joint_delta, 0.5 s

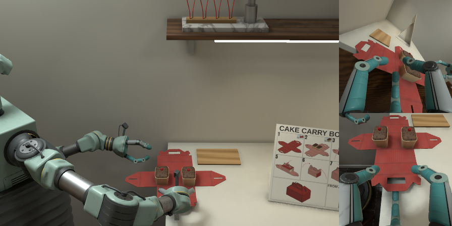R joints 106 88 -132 100 -48 35 -143, 461 -427 56, 54 55 -63, 39 -83 -39, 80, tips 0 -48 147, 41 24 147, -42 24 146. L joints 27 5 -39 95 46 -36 150, 583 -128 74, 63 -77 -14, -26 -37 89, 37, tips 0 27 147, 23 -14 146, -23 -13 147. Torso joints 378. Base. Camera -426 -1299 1102, 61 63 -48, 71 -70 0

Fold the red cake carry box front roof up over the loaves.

R417480580502509473514501t500500500i500500500m500501500 L503528443350595697393501t500501500i500500500m500500500 B500500500
